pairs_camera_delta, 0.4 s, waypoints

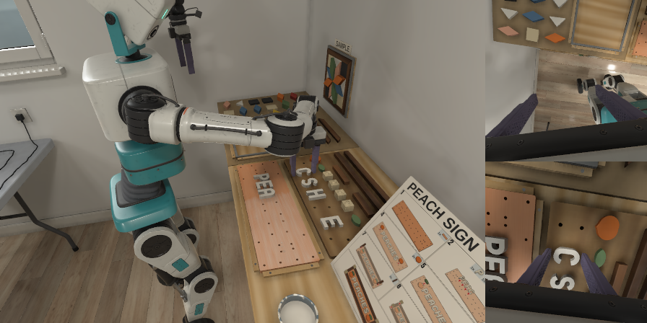R 225 34 1021, 8 82 56, 99 -15 7, 66. L -238 -406 1183, 8 82 56, 42 49 -77, 128. Base. Camera 635, -8 -82 -56

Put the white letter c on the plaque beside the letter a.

R: position x=+0 y=+0 z=-1 rotation rx=+0.0 ry=+0.1 rz=+0.0 grip=-23 | base forward=+0 left=+0 turn_left=+0.0
